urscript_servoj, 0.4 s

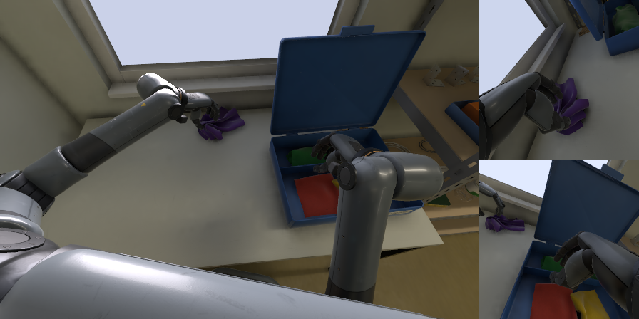R joints -12 -5 -19 143 -2 -87 14, 446 -138 953, 13 29 -95, 99 1 14, 22, tips 17 27 123, 25 66 124, 6 66 125, -14 66 121. L joints 22 55 -30 108 57 -51 3, 603 212 880, 9 -7 -99, -80 59 -11, 41, tips 17 -18 123, 26 -75 124, 6 -75 124, -15 -76 121. Torso joints 654. Base. Head 10 56. Camera 120 13 1397, 55 10 -83, 17 -99 0
servoj([-0.2032, -0.0854, -0.3252, 2.5034, -0.0286, -1.5144, 0.2464]) # right
rq_move(196) # right
set_thumb([0.017, 0.027, 0.123]) # right
set_index([0.025, 0.066, 0.124]) # right
set_middle([0.006, 0.066, 0.125]) # right
set_ring([-0.014, 0.066, 0.121]) # right
servoj([0.3883, 0.9610, -0.5302, 1.8811, 0.9955, -0.8966, 0.0460]) # left
rq_move(147) # left
set_thumb([0.017, -0.018, 0.123]) # left
set_index([0.026, -0.075, 0.124]) # left
set_middle([0.006, -0.075, 0.124]) # left
set_ring([-0.015, -0.076, 0.121]) # left
set_torso([0.654])
set_base([0.000, 0.000, 0.0000])
set_head([0.1731, 0.9781])

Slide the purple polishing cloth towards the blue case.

servoj([-0.2337, -0.0166, -0.4575, 2.4848, -0.2116, -1.4329, 0.5254]) # right
set_index([0.026, 0.066, 0.124]) # right
set_ring([-0.014, 0.066, 0.122]) # right
servoj([0.3728, 0.9663, -0.5322, 1.8669, 1.0149, -0.8702, 0.0019]) # left
set_base([0.000, 0.000, -0.0001])
